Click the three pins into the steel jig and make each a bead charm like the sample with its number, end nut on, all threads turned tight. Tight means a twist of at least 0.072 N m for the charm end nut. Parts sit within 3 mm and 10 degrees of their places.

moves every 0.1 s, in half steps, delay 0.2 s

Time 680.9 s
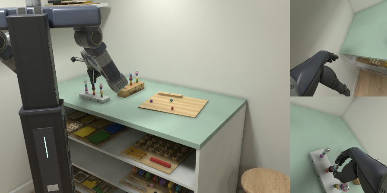C521 R412639686500600499499501600021t515529624i523565625m507565625r490540566l479539559e462614605 L319608662500600500518500402096t515512623i521394624m504394625r487393622l472396602e360608595

hold
hold
Rt500505500i500496500m500495500
hold
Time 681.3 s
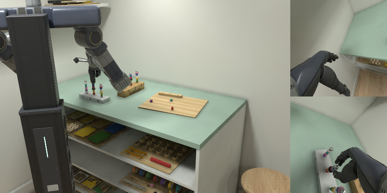C521 R412639687500600500480501598021t515529624i523565625m507565625r490540566l479539559e465613604 L319608662500600500518500402096t515512623i521394624m504394625r487393622l472396602e360608595

Ri500496500m500495500
Rt500504500i500496500m500494500
Rt500504500i500496500m500495500
Rt500499500i500495500m500494500
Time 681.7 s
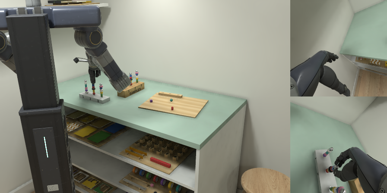C521 R412639687500600499481501598012t515534624i523561625m507560626r490540566l479539559e465613604 L319608662500600500518500402096t515512623i521394624m504394625r487393622l472396602e360608595

Rt500503499i500499500m500498499
Rt501507498i500498499m499498498r500500497l500501498
Ri500499499l500500497
Rt501509498i499497499m500497499r500500497
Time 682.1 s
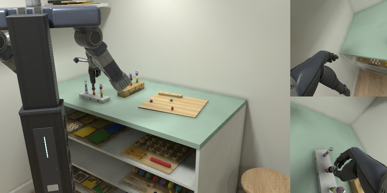C521 R412639687500600499481501598009t515533625i524558626m507556626r490540566l479539559e465613604 L319608662500600500518500402096t515512623i521394624m504394625r487393622l472396602e360608595

Ri499496499r500500497l500500498
Rt500507498r500500497l501501498
Rt500506498i499495498
Rr500501498l500501498
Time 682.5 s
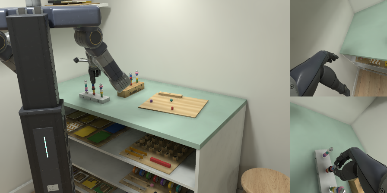C521 R412639687500600499481501598007t515536624i524560626m507556625r490540562l479539556e465613604 L319608662500600500518500402096t515512623i521394624m504394625r487393622l472396602e360608595

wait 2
R499496496
R499494496
R500494498
R500492498
hold
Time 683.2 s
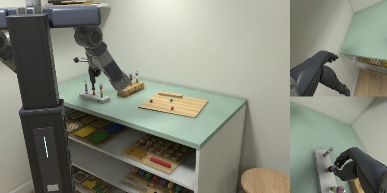C521 R412639686500600499481501598007t515535624i524559625m507556626r490541560l479541554e465613604 L319608662500600500518500402096t515512623i521394624m504394625r487393622l472396602e360608595

R498496498
hold
hold
hold
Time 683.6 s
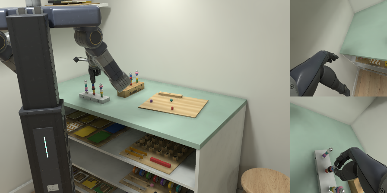C521 R412638686500600500481501598005t515536624i524559625m507555625r490541560l479541554e465613604 L319608662500600500518500402096t515512623i521394624m504394625r487393622l472396602e360608595

hold
R499500496
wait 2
R500504498
R500506498
R499506496
hold
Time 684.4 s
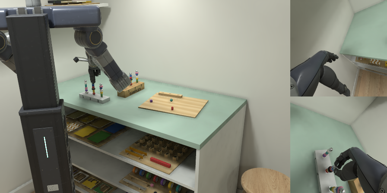C521 R412638686500600500481500598005t515536624i524559625m507555625r490541560l478541554e465613604 L319608662500600500518500402096t515512623i521394624m504394625r487393622l472396602e360608595

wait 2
R500500498500500500500
hold
R500500498
hold
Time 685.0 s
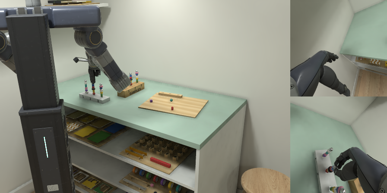C521 R412638686500600500481500598005t514536624i524558625m507554625r490541560l479541554e465613604 L319608662500600500518500402096t515512623i521394624m504394625r487393622l472396602e360608595

R500498498t502506499m499500500r499501499
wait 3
Rt501504499i499497499
Rt500501500i500499500
Rt500499500i500501500m500501500
Rt500498500i500502500m500503500
Rt500496500i500503500m500504500
Rt500495500i500504500m500505500
